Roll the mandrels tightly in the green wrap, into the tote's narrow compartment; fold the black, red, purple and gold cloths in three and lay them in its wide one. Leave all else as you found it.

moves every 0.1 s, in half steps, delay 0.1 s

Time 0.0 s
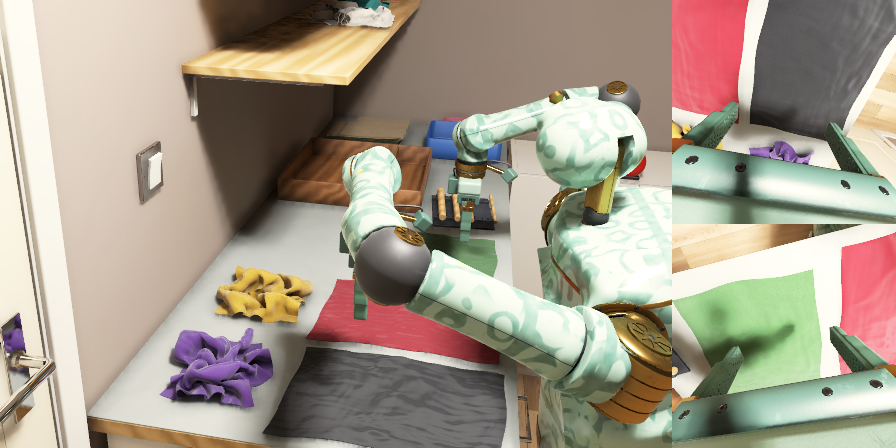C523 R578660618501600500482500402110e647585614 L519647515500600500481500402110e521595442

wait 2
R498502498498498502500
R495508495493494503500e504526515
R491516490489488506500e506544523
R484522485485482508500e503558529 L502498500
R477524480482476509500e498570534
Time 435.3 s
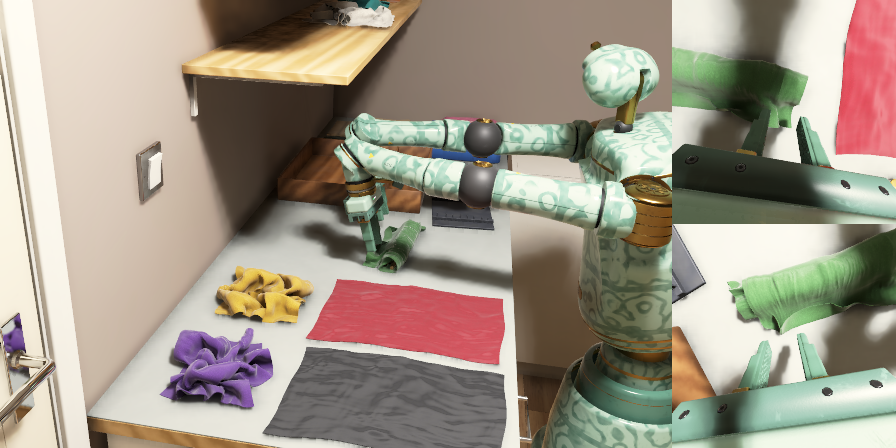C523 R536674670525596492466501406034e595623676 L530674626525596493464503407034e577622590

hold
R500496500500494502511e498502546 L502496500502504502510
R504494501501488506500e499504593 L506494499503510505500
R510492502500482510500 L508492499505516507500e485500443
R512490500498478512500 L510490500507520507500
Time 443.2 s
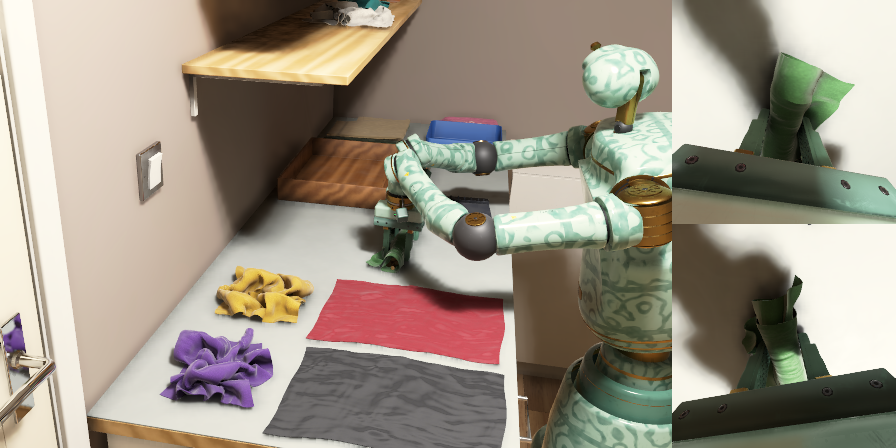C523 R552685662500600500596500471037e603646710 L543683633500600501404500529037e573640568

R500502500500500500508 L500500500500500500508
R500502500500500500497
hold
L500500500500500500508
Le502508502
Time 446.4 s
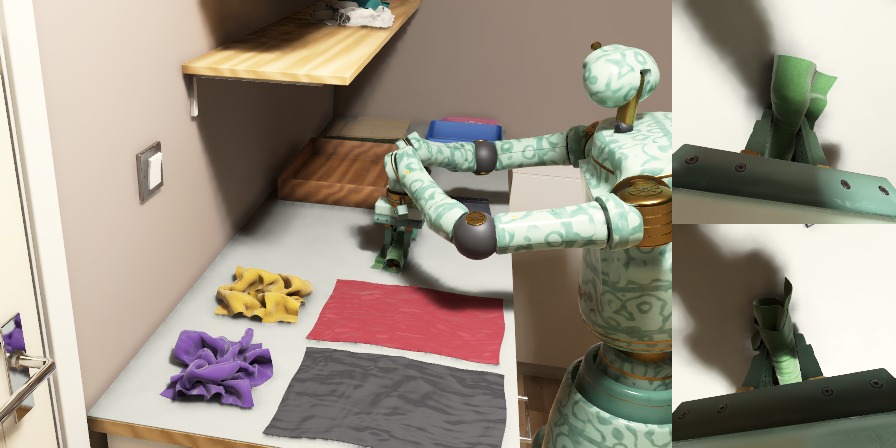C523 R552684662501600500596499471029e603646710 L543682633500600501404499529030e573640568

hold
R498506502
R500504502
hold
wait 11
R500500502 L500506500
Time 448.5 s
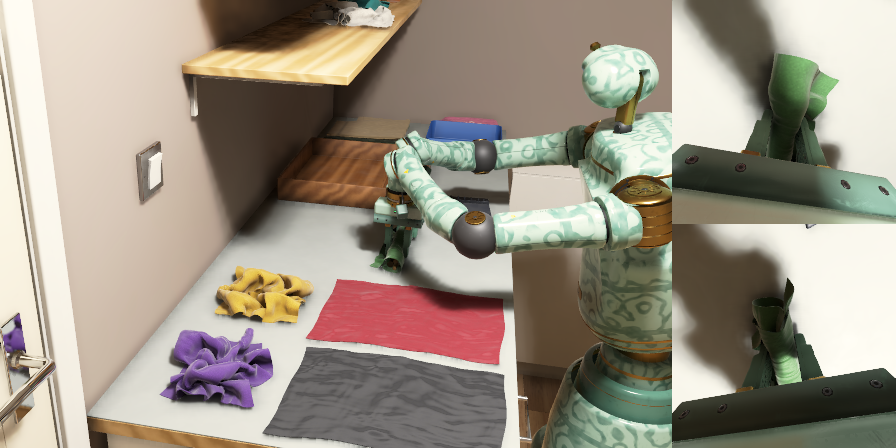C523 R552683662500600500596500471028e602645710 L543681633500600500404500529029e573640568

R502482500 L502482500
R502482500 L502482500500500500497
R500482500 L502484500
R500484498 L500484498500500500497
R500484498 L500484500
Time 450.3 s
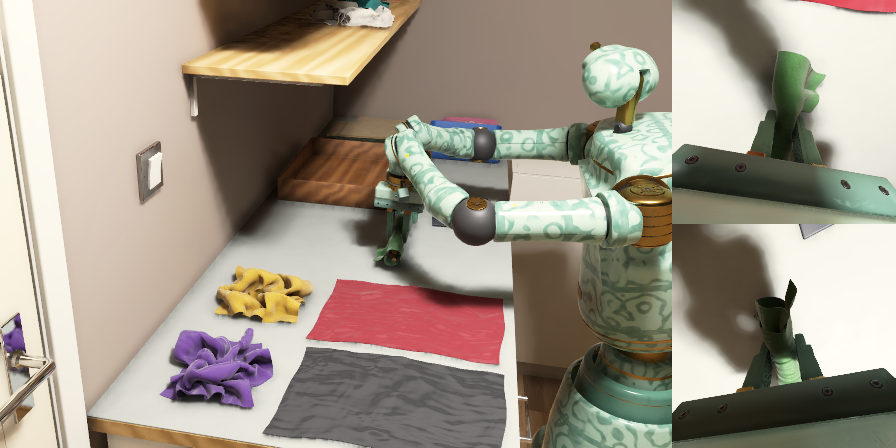C523 R551673662501600500596499472028e601637710 L542671633499600500404499528022e572633568

R496472501 L498470502500498500500
R496470501500498500500 L496468501500498500497
R496468501500496500500 L496466499500498500496
R494468501e495484493 L496464499500496500508
R493468503500498500500 L498464502
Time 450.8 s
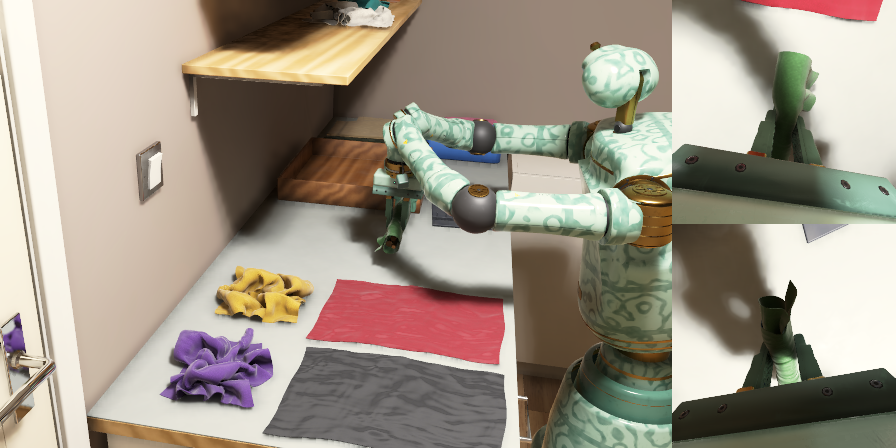C523 R549665663500600499597500475027e600632710 L541663633500600500403500526021e572627569

R494468501500496500500 L498466502500498500500
R496468501 L496466499500498500500
R496470499500496502500e498468498 L498466500500496500500
R496472501e498468498 L498470502
R496474501500498500500 L498474500
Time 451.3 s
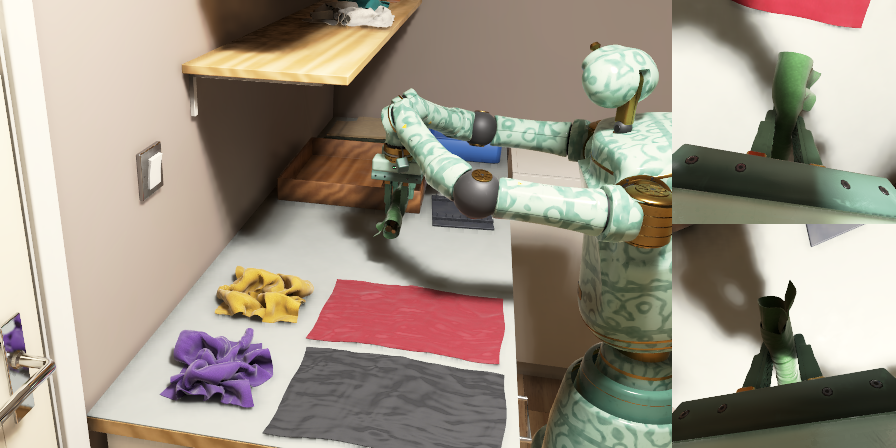C523 R548658663500600499597500477027e599626708 L540656633500600500403500523021e572620571

R498480500500498500500 L498478500502498500500
R498484500 L498480500
R500486500500498500500 L500484500
R500492500
hold
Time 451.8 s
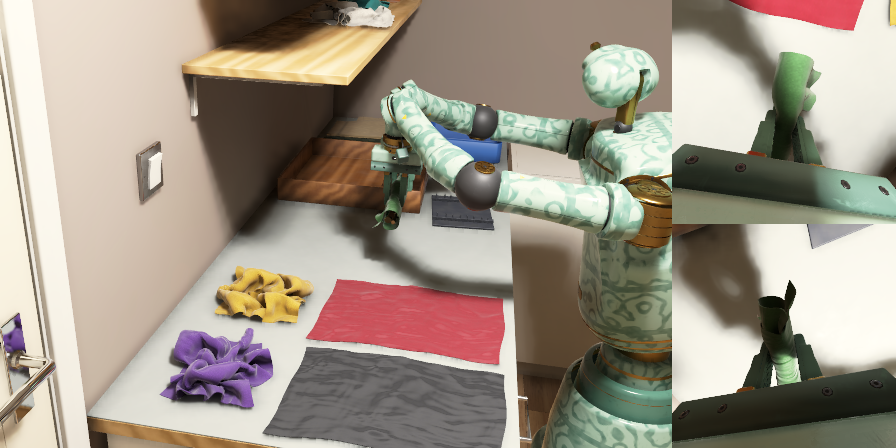C523 R547653663500600499598500479027e599621707 L540650634500600501402500522021e573616572

L500498500
R502498500
hold
hold
hold
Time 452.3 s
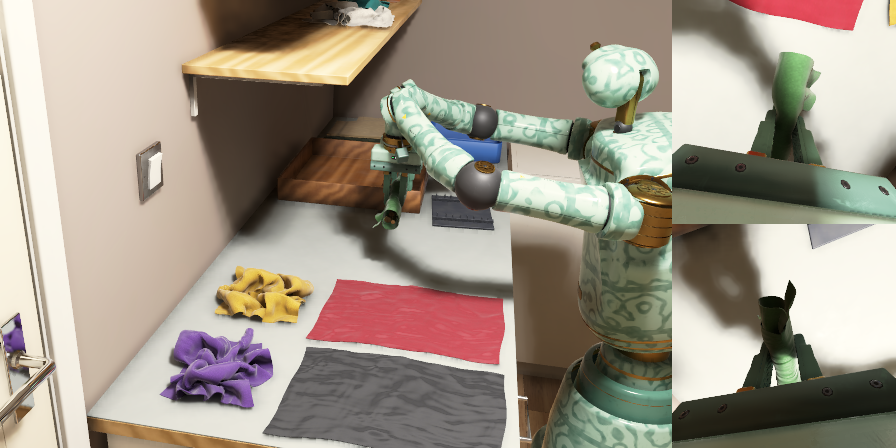C523 R547653663500600499598500479027e599621707 L539650634500600501402500522021e573616572

B500499500
B500498500
B500497500
L502498500 B500496500
B500495500
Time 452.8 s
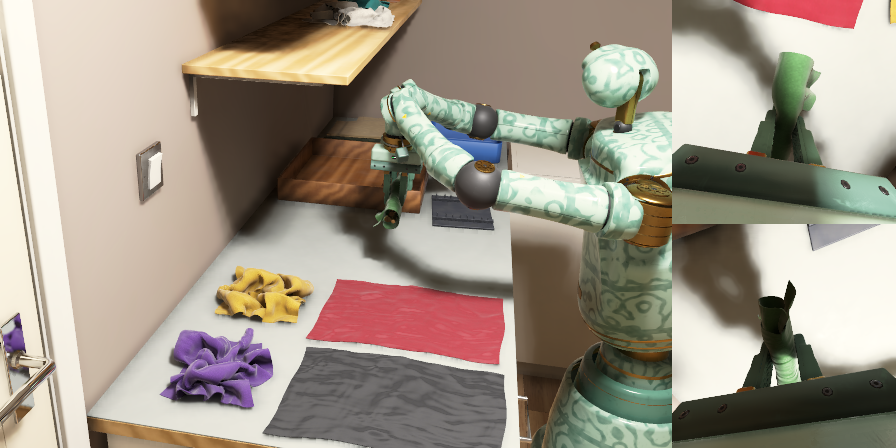C523 R547653664500600499598500479027e599621708 L540650635500600501402500522021e573616573

B500495500
B500494500
B500494500
B500493500
R502498500500500500508 B500493500
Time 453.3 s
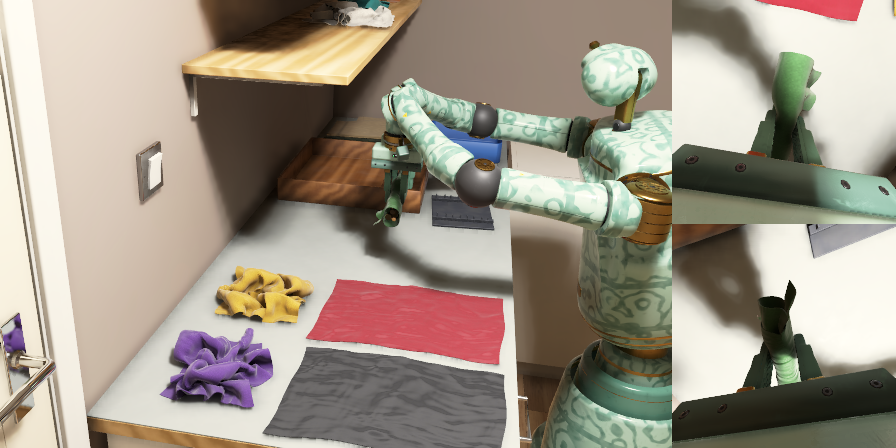C523 R547653667500600499598500479027e600621711 L540650638500600501402500522021e574616575

B500492500
B500491500
B500491500
B500491500
B500490500
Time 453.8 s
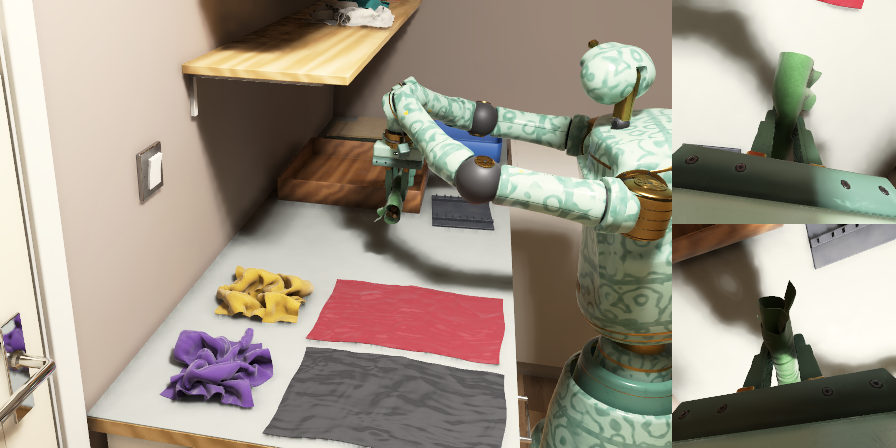C523 R548653671500600499598500479027e600621715 L541650642500600501402500522021e574616580

B500489500
B500489500
B500490500
B500490500
B500489500
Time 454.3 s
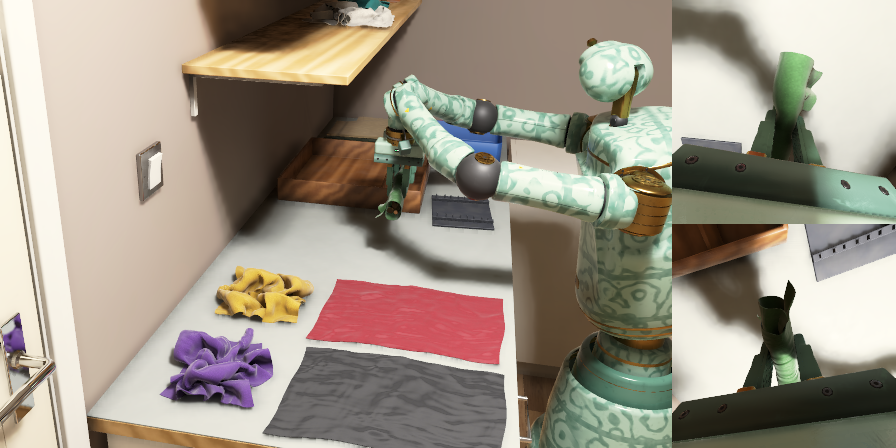C523 R549653677500600499598500479027e601621721 L542650647500600501402500522021e575616585

B500489500
R502498500500500500508 B500489500
B500489499
B500489500
B500489500
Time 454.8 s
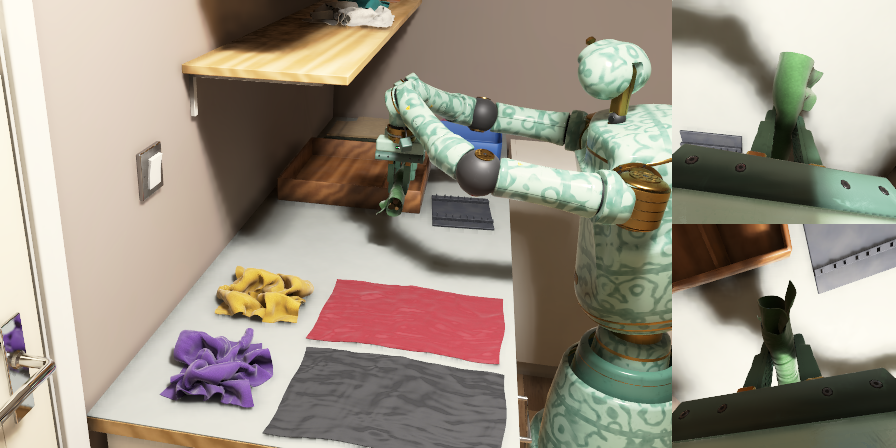C523 R550653683500600499598500478026e603621726 L543650653500600501402500522021e576616591

B500489500
B500489500
B500489500
B500490500
B500491500
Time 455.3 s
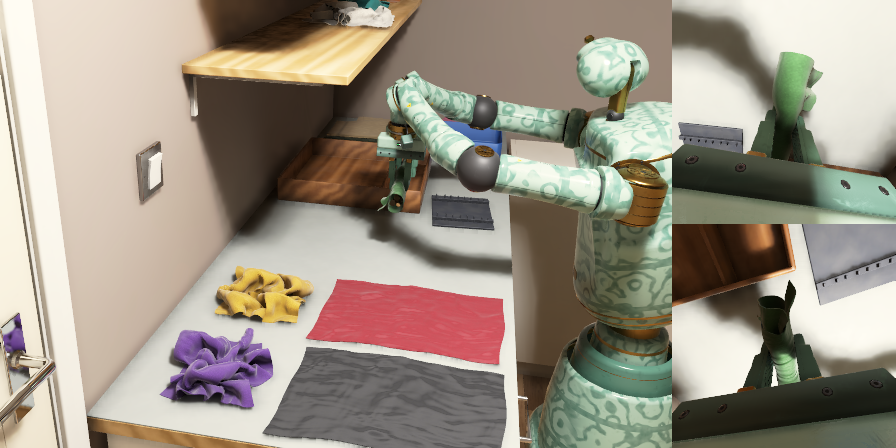C523 R551653689500600499598500479026e604621732 L544650659500600501402500522021e578616597

B500491500
B500491500
B500492500
B500492500
B500493500
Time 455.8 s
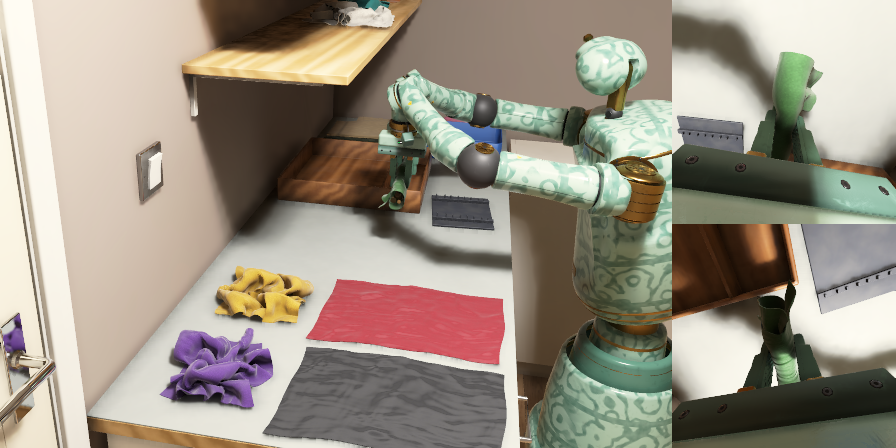C523 R552653693500600499598500479026e605621737 L545650664500600501402500522021e578616601

B500494500
B500494499
B500494500
B500495500
B500496500
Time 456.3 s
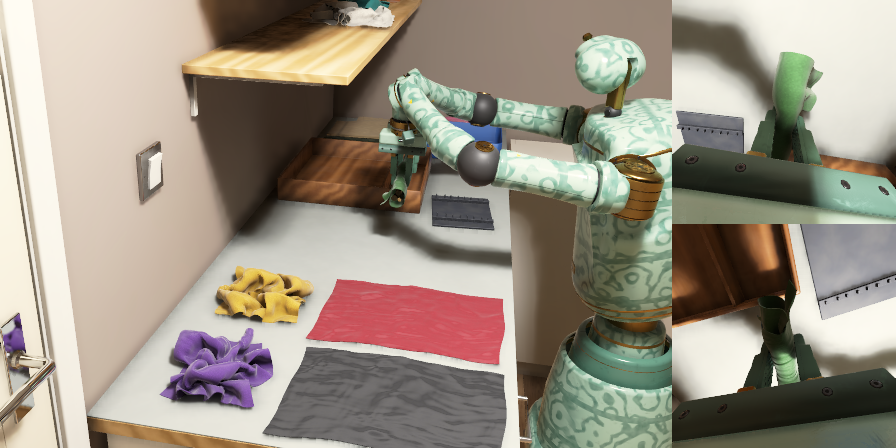C523 R553653697500600499598500479026e605621740 L546650667500600501402500522021e579616605

hold
B500498500
hold
hold
hold
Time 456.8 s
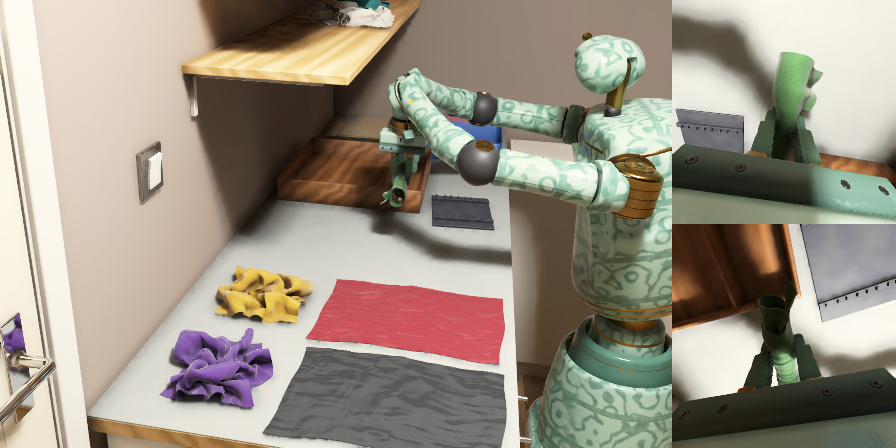C523 R553653698500600499598500478026e606621742 L546650668500600501402500522021e579616606

B500499500
B500498500
B500497500
B500497500
B500496500
